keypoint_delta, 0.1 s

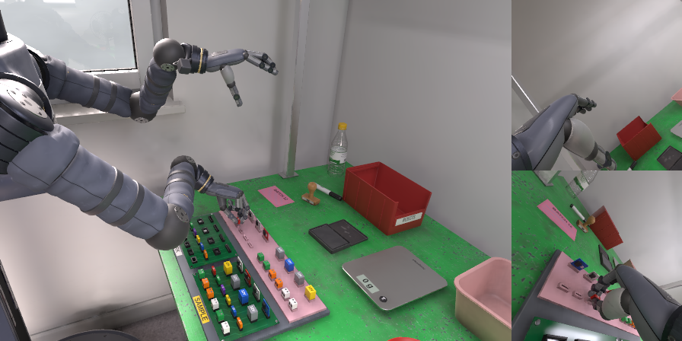R -37 629 890, 29 92 -27, 95 -23 22, 0, tips 10 43 122, 24 54 126, 8 59 127, -10 43 56, -22 42 51. L 8 229 901, 66 74 13, -73 67 -15, 96, tips 15 12 123, 21 -106 124, 4 -106 125, -13 -107 122, -28 -104 102. Base. Camera 1421, 1 46 89, 100 -3 0

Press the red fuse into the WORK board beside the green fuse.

R498505503503498493503497494t503515494i498492497m498490496r500500500l500500500 L501500501499501499499501499
